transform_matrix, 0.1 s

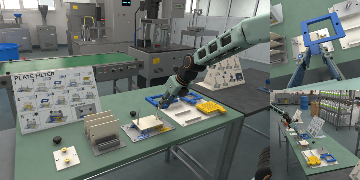R 536 -73 165, 52 -3 -85, -9 -100 -2, 31. Base. Camera -54 510 577, 76 -52 -39, -56 -83 2
matrix: 0.847 -0.092 0.523 0.536 -0.086 -0.996 -0.035 -0.073 0.524 -0.016 -0.851 0.165; gripper: 0.031
base: 0.000 0.000 0.000

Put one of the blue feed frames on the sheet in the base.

matrix: 0.847 -0.092 0.524 0.542 -0.094 -0.995 -0.023 -0.041 0.524 -0.030 -0.851 0.165; gripper: 0.000
